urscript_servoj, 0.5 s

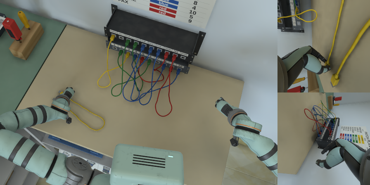R joints 91 86 -51 125 97 -68 4, 529 -200 243, 63 -24 -74, 35 94 0, 13, tips 13 21 104, 13 58 105, 6 36 62. L joints 53 115 -73 131 31 -53 70, 431 490 13, 16 59 -79, -97 26 0, 5, tips 13 -26 105, 13 -51 106, 6 -36 62. Torso joints 176. Base. Camera 21 11 1219, 41 11 -91, 33 -94 3
servoj([1.5802, 1.5094, -0.8833, 2.1738, 1.6982, -1.1865, 0.0781]) # right
rq_move(213) # right
set_thumb([0.013, 0.021, 0.104]) # right
set_index([0.013, 0.058, 0.105]) # right
set_middle([0.006, 0.036, 0.062]) # right
servoj([0.9180, 1.9990, -1.2798, 2.2923, 0.5478, -0.9196, 1.2253]) # left
rq_move(240) # left
set_thumb([0.013, -0.026, 0.105]) # left
set_index([0.013, -0.051, 0.106]) # left
set_middle([0.006, -0.036, 0.062]) # left
set_torso([0.176])
set_base([0.000, 0.000, 0.0000])

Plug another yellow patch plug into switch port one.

servoj([1.5790, 1.5065, -0.8848, 2.1722, 1.6958, -1.1863, 0.0782]) # right
rq_move(212) # right
set_middle([0.006, 0.037, 0.062]) # right
servoj([0.9910, 2.2375, -1.1928, 2.3896, 0.7478, -0.5899, 0.8080]) # left
rq_move(254) # left
set_thumb([0.014, -0.035, 0.102]) # left
set_index([0.015, -0.044, 0.103]) # left
set_middle([0.006, -0.037, 0.057]) # left
set_base([0.000, 0.000, 0.0001])
